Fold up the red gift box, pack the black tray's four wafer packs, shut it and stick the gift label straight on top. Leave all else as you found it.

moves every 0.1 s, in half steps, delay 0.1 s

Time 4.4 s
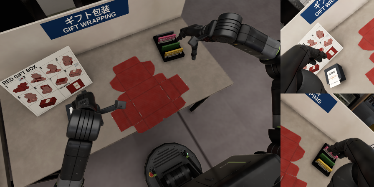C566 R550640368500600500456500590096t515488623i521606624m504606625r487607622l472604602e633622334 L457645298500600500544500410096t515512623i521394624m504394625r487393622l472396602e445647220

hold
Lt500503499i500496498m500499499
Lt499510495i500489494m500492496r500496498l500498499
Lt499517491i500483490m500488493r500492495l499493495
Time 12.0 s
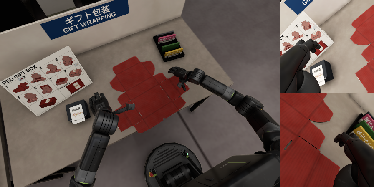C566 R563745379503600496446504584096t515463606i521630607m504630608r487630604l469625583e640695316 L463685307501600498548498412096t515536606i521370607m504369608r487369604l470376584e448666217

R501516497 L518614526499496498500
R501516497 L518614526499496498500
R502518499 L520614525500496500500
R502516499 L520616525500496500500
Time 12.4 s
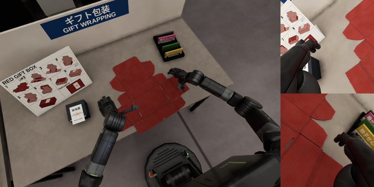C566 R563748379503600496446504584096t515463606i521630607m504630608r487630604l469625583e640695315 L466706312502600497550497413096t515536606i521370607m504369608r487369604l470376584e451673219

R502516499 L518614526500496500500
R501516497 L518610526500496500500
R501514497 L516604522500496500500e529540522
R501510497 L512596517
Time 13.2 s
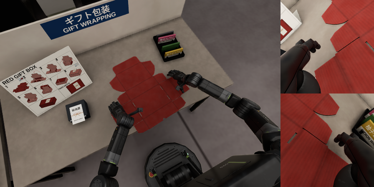C566 R563755379502600496446504584096t515463606i521630607m504630608r487630604l469625583e638698314 L471751321502600496554496416096t515536606i521370607m504369608r487369604l470376584e463692225

L499520498500500500500
L501506497
hold
hold
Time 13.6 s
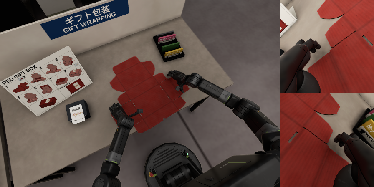C566 R563755379503600496446504584096t515463606i521630607m504630608r487630604l469625583e638698314 L471755321502600496554496416096t515536606i521370607m504369608r487369604l470376584e464693225

hold
hold
L501496497
hold
L499496498
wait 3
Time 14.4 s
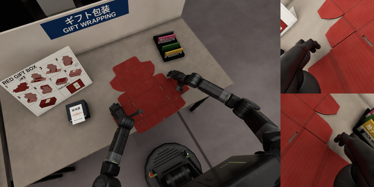C566 R563755379502600496446504584096t515463606i521630607m504630608r487630604l469625583e638698314 L471755321502600496554496416096t515536606i521370607m504369608r487369604l470376584e464693225

R502502499 L502502499
R502506499 L502506499
R501510497 L504508499
R501508497 L501508497
R502508499 L501508497
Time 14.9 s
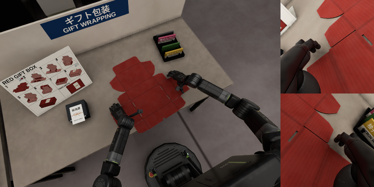C566 R563757379503600496446504584096t515463606i521630607m504630608r487630604l469625583e638698314 L471756321502600496554496416096t515536606i521370607m504369608r487369604l470376584e465693225

R502508499 L502508499
R501510497 L502508499
R501508497 L502508499
R502508499 L502508499
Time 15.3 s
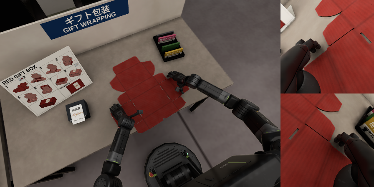C566 R563759379503600496446504584096t515463606i521630607m504630608r487630604l469625583e637699313 L471759321502600496554496416096t515536606i521370607m504369608r487369604l470376584e465694226

R502508499 L502508499
R501498497m500500501 L502498499
Lm500501501
hold
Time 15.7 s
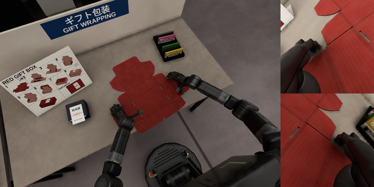C566 R563760379502600497446504584096t515463606i521630607m504631607r487630604l469625583e637699313 L472760321502600496554496416096t515536606i521370607m504369607r487369604l470376584e466695226

R500498500m500499501
L499498498
Rm500499501
hold
R504502494 L502500495
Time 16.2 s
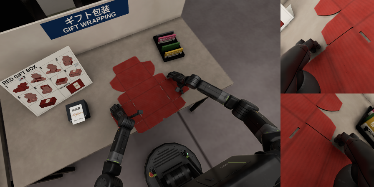C566 R563760379502600497446504584096t515463606i521630607m504631608r487630604l469625583e637699313 L471760321502600496554496416096t515536606i521370607m504370608r487369604l470376584e466695226

R510504486501500502500 L506502492503500501500
R518506472501502502500m500498501 L509504484
R526504459501504502500 L515504478504502501500
R531504444501506502500m500496502 L518502468503504501500
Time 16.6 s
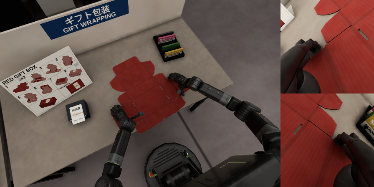C566 R565760376501600498447502585096t515463606i521630607m504633607r487630604l469625583e640700311 L472760319501600498554498416096t515536606i521370607m504368607r487369604l470376584e466695224

R534502435500506500500 L521502458501506502500
R536502430499508498500m500496502 L523500451500508500500
R538500429497508499500i500499501 L524500449499510498500
R538500429497508499500m500496502 L523500451499510498500m501502501
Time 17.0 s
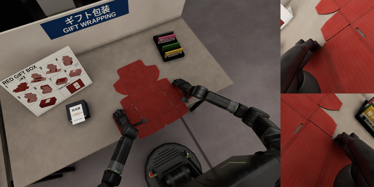C566 R572761363500600499451501587096t515463606i521630606m504631608r487630604l469625583e651703304 L477761310500600500549500413096t515536606i521370606m504369608r487369604l470376584e464696216

R536500428497508499500 L524500453498510501500
R532502435497508499500 L519500459498508501500m500503501
R526502453497506499500e531496478 L515500471499504498500
R516502469 L509500484499502498500
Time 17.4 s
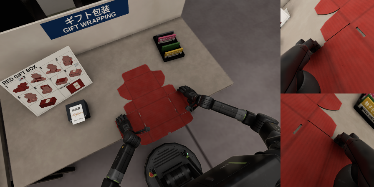C566 R579760348500600499457501590096t515463606i521630607m504630608r487630604l469625583e662704295 L482761301500600500544500410096t515536606i521370606m504369608r487369604l470376584e462694207

Lm500502502
hold
Rm501497502
Lt500499501i500501501r500500501l500501501
R500492500 L496492501t500498501m500501500r500502502
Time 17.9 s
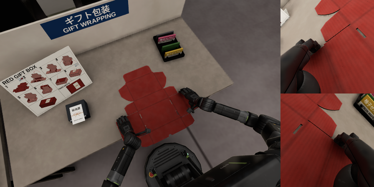C566 R580760347500600499457501590096t515463606i521630607m504630608r487630604l469625583e663703294 L482761300500600500543500410096t515536606i521370607m504370608r487369604l470376584e462694207

R499478498 L493478505t500494504i500503502m500502501r500505504l501502502
R481468490500498500500m500499501 L488460513500498494500t500488508i500507504m500504502e482478509
R456470471502492499500m499502499 L483448519500494487500t500480512i500511506m500506503r500504503l500501501
R427480452503486501500 L479450525501486478500t500503499i500499501m500501502r500502502
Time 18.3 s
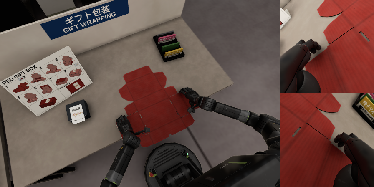C566 R579757346500600499457501590096t515463606i521629607m505628610r487630604l469625583e663703295 L481757301502600499544499410096t515530610i521374609m504372609r487373608l471380590e460692207

R411488442503484503500 L478464529501480468500t500505498i500499501m500502503r500503503l500500501
R402494435503482503500m500501499 L480472533503476461500t500507497i500500501m500502503r500504504l500501501
R402498435503482501500e430528495 L480476533503476461500t500500501i500504504m500504504r500504503l501502502
R405498436503484503500e428524496 L480476533503476461500t500498502i500504504m500504504r500505503l501503503
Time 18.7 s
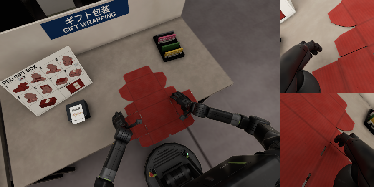C566 R561754335499600501447499585096t515463606i521629607m504630609r487630604l469625583e652709294 L477748307523597502554489416096t515529613i521377612m504376613r487377611l471382591e458689210

R409498441503484503500 L480476533503476461500t500497502i500504504m500505504r500504502
R424504449503486503500 L482478532503476461500i500506504m500505504r500504503l500504503
R447510464503490501500 L481478530501476461500t500497501i500505503m500505503r500503503l500503503
R471518478503494503500 L483478529501476461500t500497502i500506503m500506503r500504503l500504503
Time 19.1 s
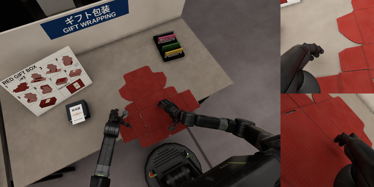C566 R542754322497600503437496578096t515463606i521629607m504630608r487630604l469625583e638714292 L474743314549586510562473426096t515525615i521382617m504382618r488382615l472386595e458688213

R490522491506498504500 L485478531503474461500t500496502m500505502r500504502l500503503
R502520495511500507500 L485478531503474461500t500497502i500505503m500505503r500505503l500504503
R504508494518500508500 L485478531502476459500t500496502l500503502
R505500496520500510500 L483478529501476461500t500497502i500505503m500504503r500505503l500504503
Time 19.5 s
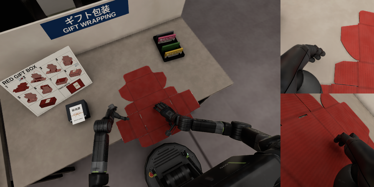C566 R538759319495600508436491576096t515463606i521629607m504630608r487630604l469625583e636716289 L471739322570568522564455438096t515521618i521388621m504388622r488387618l472390599e459689216

R503500497523500511500 L483480529501476461500t500497502m500504502l500503502
R506500498521500512500t500501500 L485480531503474461500t500496503i500505503m500505502r500505501l500504503
R506500498519500510500 L487480530503474461500t500495503m500504501r500504501l500504502
R504498499513500506500 L490486531501476461500t500494502i500504501m500504500r500504500l500503502
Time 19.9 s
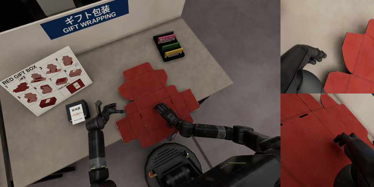C566 R538759319487596524437473573096t515463606i521629607m504630608r487630604l469625583e640718283 L467733329582542538557435449096t515516621i521394624m504394625r488394621l472396602e462692222

Rt500501501 L491492535501476461500t500493502i500503501m500504500r500503500
L496512542503476461500i501502500m500504500r500504500
L503534550503476461500i501501499m500503500l500502501
L521540552501478468500t500494501i500500499m500504500r500504500l500503502
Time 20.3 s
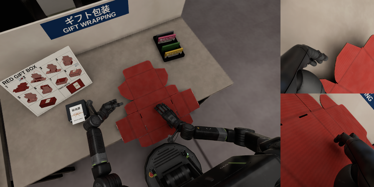C566 R538758319485595528437469572096t515464606i521629607m504630608r487630604l469625583e640718282 L465732337583520552546422457095t515509624i521401626m504399625r488398621l472398603e466694228

L538530548501484478500
L555518540500492487500t500494500m500504500r500504500l500503501
L566506536501496496500t500496500i500494498m500501500l500503501e520510514
L563500528t500484501i500501500m500505500
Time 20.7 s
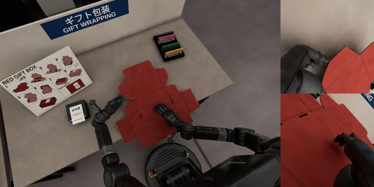C566 R538759319485595528437470572096t515464606i521629607m504630608r487630604l469625583e640718282 L472738347579504561535415460084t515503624i521405627m504403625r488402621l472402606e475698237

L552498522t501476501i500507501m500507500r500503500l499500500
L532498512t501478500i500507501m500507500r500503500l499499500
Rt500500501 Lt500513499i501493497m500497500r500499500l499496499
L502496499t499521499i501489496
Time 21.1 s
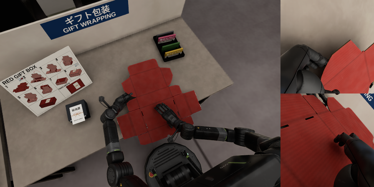C566 R538759319485595528438469572096t515464606i521629607m504630608r487630604l469625583e640718282 L482739352579504562535415461054t516481625i520414629m504410625r488406621l472407608e477699239

Li501488496l500497499
Rt500500499 Lt500504499i500496499m500501500r500501500l500501500
R502500499497500499500t500500499 L500500500i500505500m500503500r500503500l500501500
R502498499490500495500 L501502502t500495501i500506501m500501500r500505500l500502501
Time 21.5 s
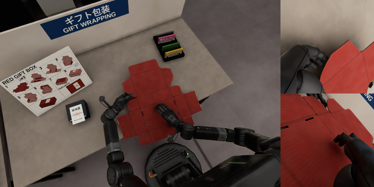C566 R538759319486595527437470572096t515463606i521629607m504630608r487630604l469625583e640718282 L483739352579504562535415461081t515500624i521402625m504406625r488405621l472406607e477699239

R502496499484500491500e490492525 L501502502t500485501i500510501m500504500l500501501
R501496497479500488500 L499502503497500499500t500498500i500501500m500501500r500503500l500502501
R501496497476500487500 L499502503t500493500i500505500m500503500r500504500l500504501
R501496497474500488500 L501502502t501483498i500510500m500505500
